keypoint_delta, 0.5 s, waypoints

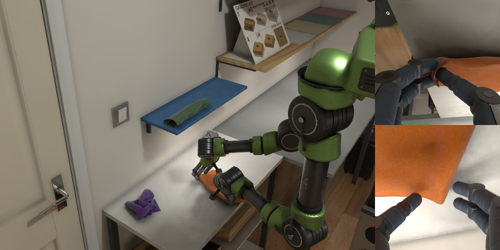R 78 1062 1391, -28 93 24, -74 -5 -68, 40, tips 0 -29 146, 12 28 147, -12 28 147. L 188 1051 1217, 27 90 34, -67 -8 74, 0, tips 0 6 143, 12 -8 145, -12 -7 145. Camera 1093, 1 50 87, 100 -1 0

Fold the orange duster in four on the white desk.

R538452505511502501511507488t500500500i500500500m500500500 L500499501501501499501501499t500494498i500505498m500505498
